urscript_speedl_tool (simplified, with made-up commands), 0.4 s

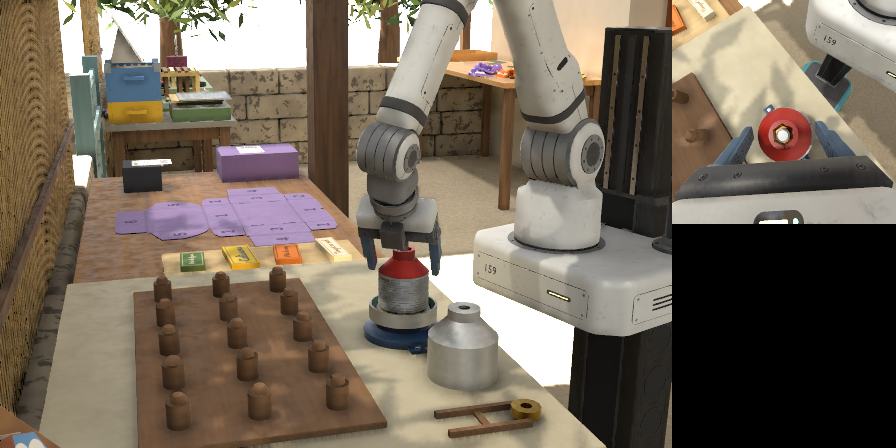R 101 404 1211, 15 87 47, 96 0 -30, 89. Camera 511, 0 27 96, 100 1 0

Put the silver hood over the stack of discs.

speedl(in_tool([0.022, 0.003, -0.045, 0.00, 0.00, 0.00]), a=5)
rq_move(50)
